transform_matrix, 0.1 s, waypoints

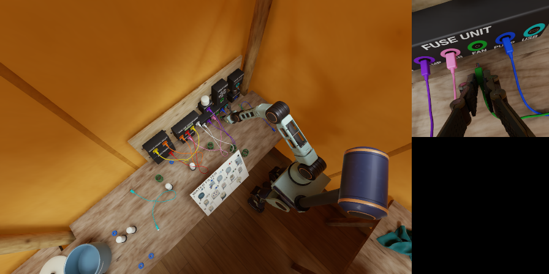R 704 -19 72, 56 -1 -83, 0 -100 1, 12. Base. Camera 200 582 1453, 32 -25 -91, -68 -73 -3
matrix: 0.827 -0.005 0.562 0.704 0.001 -1.000 -0.010 -0.019 0.562 0.009 -0.827 0.072; gripper: 0.012
base: 0.000 0.000 0.000

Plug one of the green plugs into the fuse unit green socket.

matrix: 0.829 -0.010 0.558 0.703 -0.008 -1.000 -0.007 -0.020 0.559 0.002 -0.829 0.071; gripper: 0.000
